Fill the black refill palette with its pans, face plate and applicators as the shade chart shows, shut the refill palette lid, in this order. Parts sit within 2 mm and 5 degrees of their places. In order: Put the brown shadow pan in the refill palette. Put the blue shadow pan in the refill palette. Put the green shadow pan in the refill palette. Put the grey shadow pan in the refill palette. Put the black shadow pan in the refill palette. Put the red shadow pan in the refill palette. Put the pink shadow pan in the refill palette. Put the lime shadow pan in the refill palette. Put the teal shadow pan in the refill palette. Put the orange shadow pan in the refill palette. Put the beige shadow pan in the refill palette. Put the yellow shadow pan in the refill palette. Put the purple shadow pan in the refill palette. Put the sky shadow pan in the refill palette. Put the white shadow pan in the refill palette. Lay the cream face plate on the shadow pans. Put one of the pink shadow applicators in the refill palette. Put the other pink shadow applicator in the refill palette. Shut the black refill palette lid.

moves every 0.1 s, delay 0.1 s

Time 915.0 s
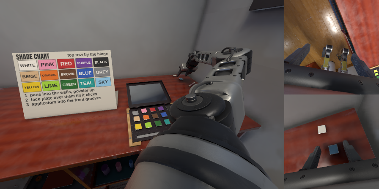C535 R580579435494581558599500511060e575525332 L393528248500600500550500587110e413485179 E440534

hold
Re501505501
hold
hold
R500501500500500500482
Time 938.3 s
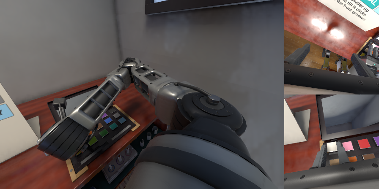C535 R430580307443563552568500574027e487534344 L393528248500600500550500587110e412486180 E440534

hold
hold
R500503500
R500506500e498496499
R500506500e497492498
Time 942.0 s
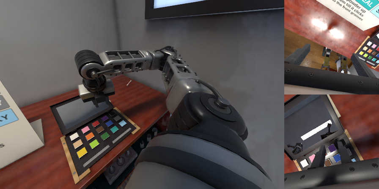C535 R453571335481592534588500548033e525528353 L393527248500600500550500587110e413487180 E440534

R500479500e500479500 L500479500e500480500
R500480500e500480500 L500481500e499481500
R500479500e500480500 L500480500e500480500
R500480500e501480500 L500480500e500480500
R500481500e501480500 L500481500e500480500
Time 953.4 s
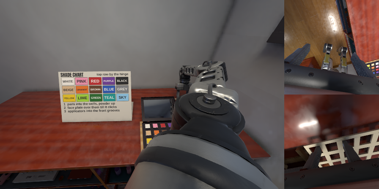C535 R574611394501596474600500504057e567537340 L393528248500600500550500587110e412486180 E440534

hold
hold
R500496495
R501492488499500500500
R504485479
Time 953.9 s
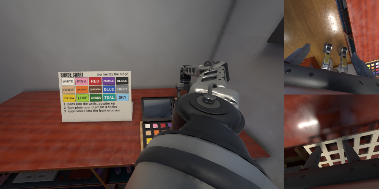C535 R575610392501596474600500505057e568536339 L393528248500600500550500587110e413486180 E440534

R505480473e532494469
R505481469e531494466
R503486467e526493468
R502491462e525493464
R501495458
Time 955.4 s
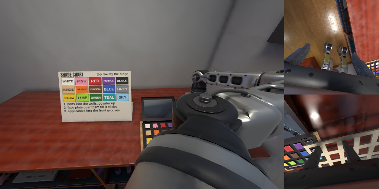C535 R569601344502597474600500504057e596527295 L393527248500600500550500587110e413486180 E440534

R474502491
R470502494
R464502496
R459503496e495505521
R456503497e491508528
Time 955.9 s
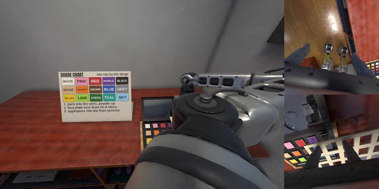C535 R552602339502597474600499504057e595528299 L393528248500600500550500587110e412486180 E440534

R455503498e489507531
R455503498e485507534
R455504498
R459504499
R465505499
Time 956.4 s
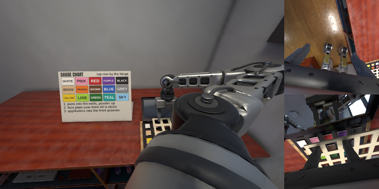C535 R528604338502597474600499504057e588532316 L393528248500600500550500587110e413486180 E440534

R475509500
R484513502
R492513503
R497511503
R499507502
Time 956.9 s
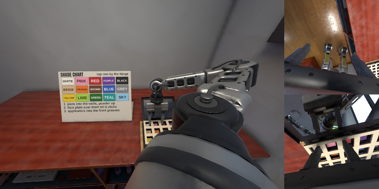C535 R518610339501596474600500504057e580533328 L393527248500600500550500587110e413486180 E440534

hold
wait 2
R500500499
R499501499
R500502499500500500500
R500502500
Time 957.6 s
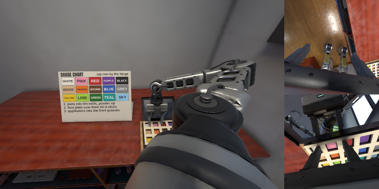C535 R517611339501597474600500504057e579533329 L393527248500600500550500587110e413486180 E440534

R500503500
R500504500
hold
hold
R500501500
R500498500
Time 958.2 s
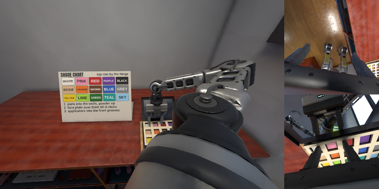C535 R517612339501597474600500504057e579533329 L393528248500600500550500587110e412486180 E440534

R500497499498500500500
R500498498497500500500
R500501499
R500502500
R500502500
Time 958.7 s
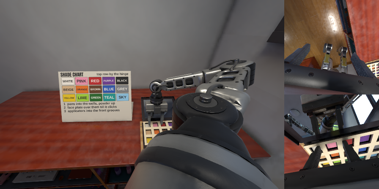C535 R517611339501596472600500504057e579533329 L393527248500600500550500587110e413486180 E440534

R500502500
R500501500499500499500
Re500504501
hold
hold
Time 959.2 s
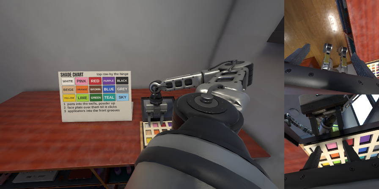C535 R517612339502596471600500504057e579534329 L393528248500600500550500587110e413486180 E440534

R501500500500500500500
hold
R500500500
R500501500
hold
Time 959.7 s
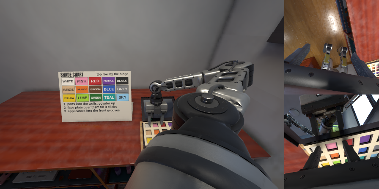C535 R517612339501596471600500504057e579534329 L393528248500600500550500587110e413486180 E440534

R500501500
hold
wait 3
R499500500
R499501500
R500501500500500501500
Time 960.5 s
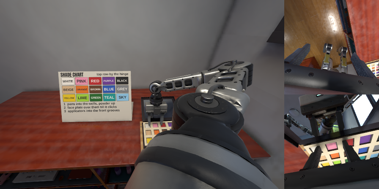C535 R517613339502596471600500504057e579534329 L393528248500600500550500587110e412486180 E440534

hold
R500500500500500500500
hold
hold
R500500500500500500510
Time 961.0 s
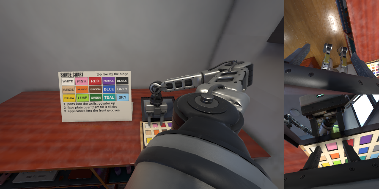C535 R517613339501596471600500504057e579534329 L393528248500600500550500587110e413486180 E440534

R500500500500500500507
hold
hold
hold
R500496499
R501493498500500500470
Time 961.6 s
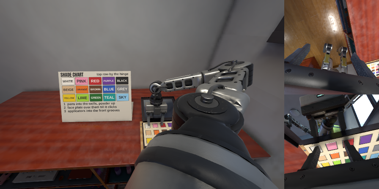C535 R517613339501596471600500504064e579534329 L393528248500600500550500587110e413486180 E440534

R503492496501500500500
R506493493502500500500
R511496488503500500500
R515499484504500500500
R517500481505500500500
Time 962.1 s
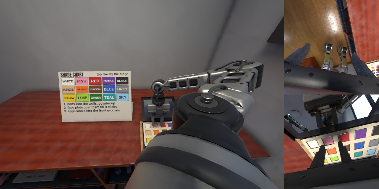C535 R520610335501597474600500504034e583532324 L393528248500600500550500587110e413486180 E440534

R517500481505500500500e517496473
R515501483504499500500
R511503487503499501500
R507506492
R503507496501500500500
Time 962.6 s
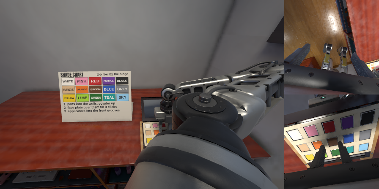C535 R528610326500598482600500505034e590529312 L393528248500600500550500587110e412486180 E440534

R501507499
R500506500
R500507501
R500508500
R500511500
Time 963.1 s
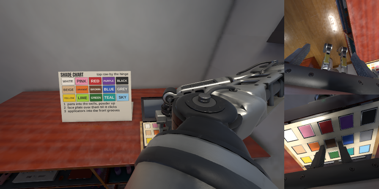C535 R529613325501599483600500505034e590529312 L393528248500600500550500587110e413486180 E440534

R500514500
hold
R500501501500500500500
hold
hold
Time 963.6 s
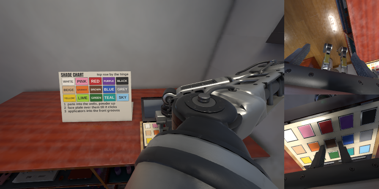C535 R529613326501599484600500505034e590529312 L393528248500600500550500587110e412486180 E440534

hold
hold
R500497500
R500492500
R500493499
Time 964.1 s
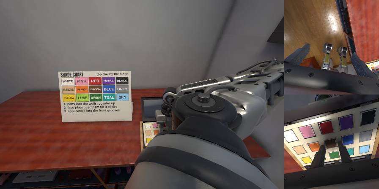C535 R529613326501599484600500505034e590529312 L393528248500600500550500587110e413486180 E440534

hold
hold
hold
R502495501
R505490503
R517489509503504500500
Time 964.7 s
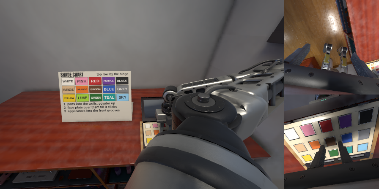C535 R529610326501599484600500505034e591528311 L393528248500600500550500587110e413486180 E440534

R530491516506508500510e513493464
R540494520509511500500
R545498522510513499500e507480462
R544500521510513498500e498467476
R540500520510511498500e487450494
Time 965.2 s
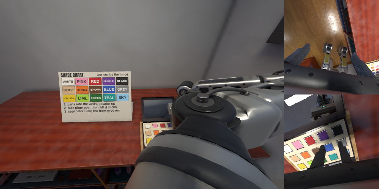C535 R546607334499600496599500489034e596523293 L393528248500600500550500587110e412486180 E440534

R539499521510511498500e478442508
R543499524511513497500e478454512
R546500528512515496500e483471512
R546500530512515496500e484481517
R545500533511514495500e482485524
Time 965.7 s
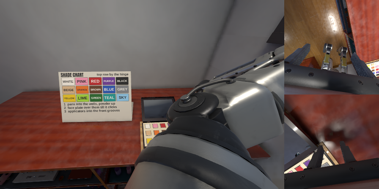C535 R570607347506599515594499465044e587499295 L393528248500600500550500587110e412486180 E440534

R544500535511515494500e482491530
R542500536511515494500e491502525
R540500538510515493500
R538500540510515492500
R536500542510515492500
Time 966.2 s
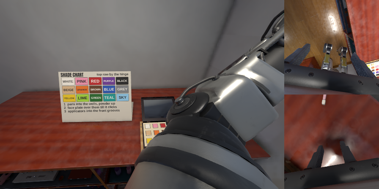C535 R593607366523592531580500441044e581497308 L393528248500600500550500587110e412486180 E440534

R535500542509515491500
R535501542508515491500
R533501541508514491500
R530501537507513491500
R523502530505510492500
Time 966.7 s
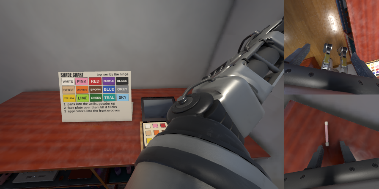C535 R613607389546581535561500421044e580510320 L393528248500600500550500587110e412486180 E440534

R514504519503506495500
R507504510
hold
hold
R500500500
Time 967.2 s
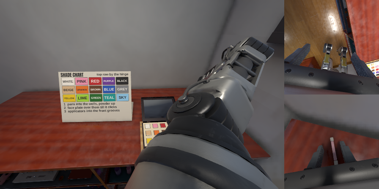C535 R621608398556576534553499415044e577518328 L393528248500600500550500587110e412486180 E440534

hold
hold
R500505500500501500482
R500509499
R500512500
R501513500501500500500
